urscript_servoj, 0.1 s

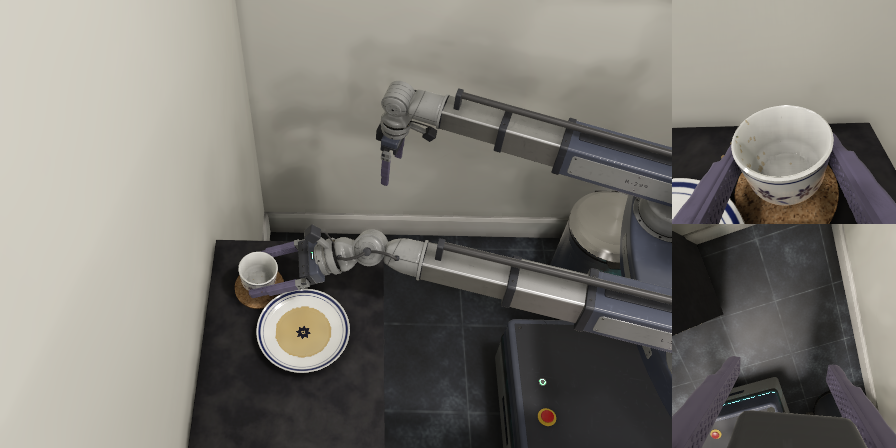R joints 20 108 108 0 -90 2, 630 -384 748, 1 0 -100, -37 -93 0, 80. L joints -15 117 141 -44 -27 -132, 911 21 908, 94 8 -33, 9 -100 1, 71. Torso joints 498. Camera 722 825 2270, 2 -56 -83, -100 -3 -1
servoj([0.3535, 0.108, 0.108, 0.0000, -1.5633, 0.0301]) # right
rq_move(0) # right
servoj([-0.2584, 0.117, 0.141, -0.7704, -0.4752, -2.3043]) # left
rq_move(28) # left
set_torso([0.498])

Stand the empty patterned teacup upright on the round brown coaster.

servoj([-0.2569, 0.119, 0.143, -0.7182, -0.4998, -2.3592]) # left
rq_move(47) # left
